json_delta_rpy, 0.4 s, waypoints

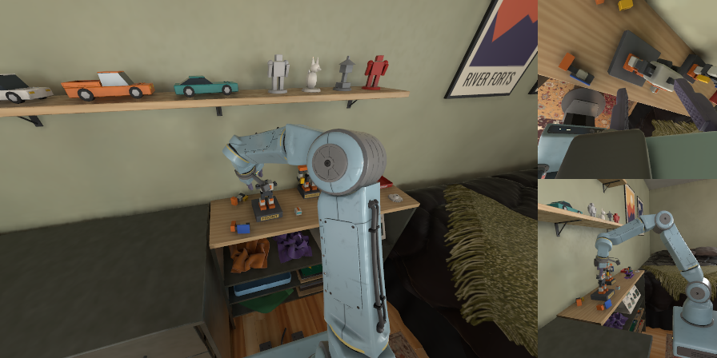R 593 96 185, 34 -19 -92, 63 -69 37, 58. Base. Camera 27 164 587, 81 -20 -55, -23 -97 0

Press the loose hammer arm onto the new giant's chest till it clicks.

{"arm": {"position": {"x": 3.5, "y": 28.7, "z": -14.8}, "rotation": {"roll": -13.9, "pitch": 3.5, "yaw": 19.7}, "grip": 0.66}}
